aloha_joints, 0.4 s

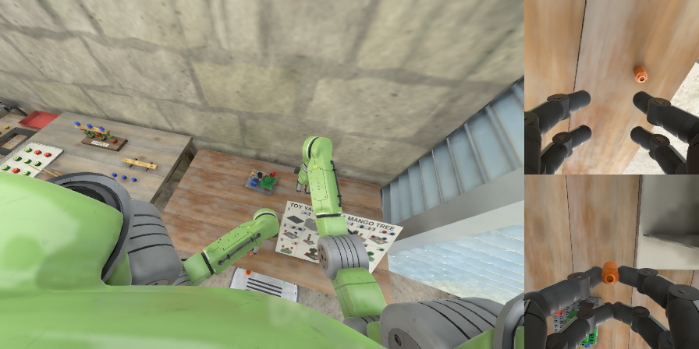R joints -18 -10 66 49 130 133 -34, 495 -62 217, 0 -1 -100, -100 -4 0, 9, tips 18 -13 145, 18 12 146, -18 6 143, -18 -4 143. L joints -38 -57 74 64 31 -117 91, 242 116 82, -10 27 -96, -97 -23 4, 38, tips 19 27 147, 18 -27 147, -18 -27 147, -18 27 146. Torso joints 784. Base. Camera 98 18 897, 52 14 -85, 25 -97 0
[-0.672, -0.990, 1.288, 1.110, 0.536, -2.037, 1.591, 0.30, 0.019, 0.027, 0.147, 0.018, -0.027, 0.147, -0.018, -0.027, 0.147, -0.018, 0.027, 0.146, -0.320, -0.167, 1.150, 0.858, 2.271, 2.329, -0.586, 0.07, 0.018, -0.013, 0.145, 0.018, 0.012, 0.146, -0.018, 0.006, 0.143, -0.018, -0.004, 0.143, 0.784, 0.000, 0.000, 0.000]

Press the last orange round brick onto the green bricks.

[-0.829, -0.990, 1.239, 1.056, 0.546, -2.000, 1.911, 0.30, 0.019, 0.027, 0.147, 0.018, -0.027, 0.147, -0.018, -0.027, 0.147, -0.018, 0.027, 0.146, -0.544, 0.170, 0.873, 0.642, 2.448, 2.059, -0.618, 0.00, 0.018, 0.013, 0.131, 0.018, -0.025, 0.123, -0.018, -0.023, 0.125, -0.018, 0.024, 0.124, 0.783, 0.000, 0.000, 0.000]
